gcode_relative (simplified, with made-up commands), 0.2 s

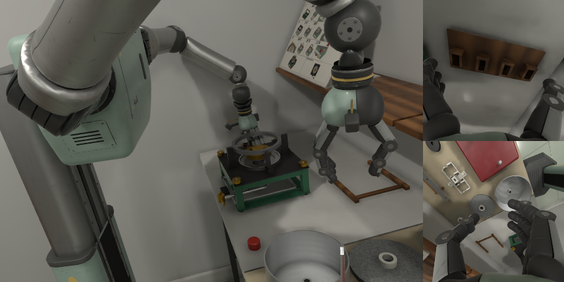R 524 -219 1144, 0 0 -100, -96 27 1, 51, tips 0 -35 145, 23 33 146, 0 34 147, -23 33 147. L 387 591 845, 5 0 -100, -28 96 -2, 126, tips 0 95 131, 23 -94 134, 0 -94 134, -23 -94 134. Base. Camera 340 -740 1448, -8 92 -38, 99 2 -17

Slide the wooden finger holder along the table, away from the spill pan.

T1 G91 G1 X0.0 Y0.0 Z0.0 A0.0 B0.0 C0.0 S51.6
T2 G91 G1 X0.4 Y-0.1 Z-4.4
